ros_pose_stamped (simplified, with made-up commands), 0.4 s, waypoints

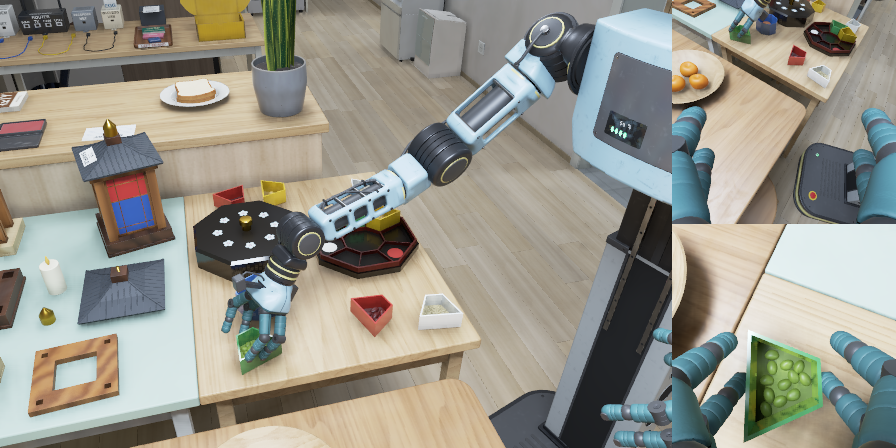R 692 -296 848, 57 5 -82, 8 -100 0, 69, tips 19 -42 131, 19 42 131, -19 35 132, -19 -36 132. L 422 236 1096, 11 -83 -54, -96 -22 15, 112, tips 19 66 131, 19 -66 131, -19 -66 131, -19 66 131. Base. Camera 944 403 1611, -44 -69 -57, -84 54 0
right_pose: {position: {x: 0.6920, y: -0.2965, z: 0.8477}, orientation: {x: -0.953, y: -0.039, z: -0.300, w: 0.012}}
right_gripper: {position: 0.0685}
right_thumb: {thumb_x: 0.0186, thumb_y: -0.0424, thumb_z: 0.1312}
right_index: {index_x: 0.0186, index_y: 0.0423, index_z: 0.1312}
right_middle: {middle_x: -0.0186, middle_y: 0.0352, middle_z: 0.1316}
right_ring: {ring_x: -0.0186, ring_y: -0.0358, ring_z: 0.1318}
left_pose: {position: {x: 0.4219, y: 0.2360, z: 1.0961}, orientation: {x: 0.710, y: -0.518, z: 0.328, w: 0.348}}
left_gripper: {position: 0.1117}
left_thumb: {thumb_x: 0.0186, thumb_y: 0.0661, thumb_z: 0.1310}
left_index: {index_x: 0.0186, index_y: -0.0662, index_z: 0.1310}
left_middle: {middle_x: -0.0186, middle_y: -0.0662, middle_z: 0.1310}
left_ring: {ring_x: -0.0186, ring_y: 0.0662, ring_z: 0.1310}
base: {forward: 0.0000, left: 0.0000, turn_left: 0.000}

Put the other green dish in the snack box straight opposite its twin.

right_pose: {position: {x: 0.6672, y: -0.3049, z: 0.8787}, orientation: {x: -0.954, y: -0.027, z: -0.299, w: 0.008}}
right_gripper: {position: 0.0690}
right_thumb: {thumb_x: 0.0186, thumb_y: -0.0426, thumb_z: 0.1312}
right_index: {index_x: 0.0186, index_y: 0.0427, index_z: 0.1312}
right_middle: {middle_x: -0.0186, middle_y: 0.0198, middle_z: 0.1295}
right_ring: {ring_x: -0.0186, ring_y: -0.0201, ring_z: 0.1298}
left_pose: {position: {x: 0.4220, y: 0.2361, z: 1.0960}, orientation: {x: 0.710, y: -0.518, z: 0.328, w: 0.347}}
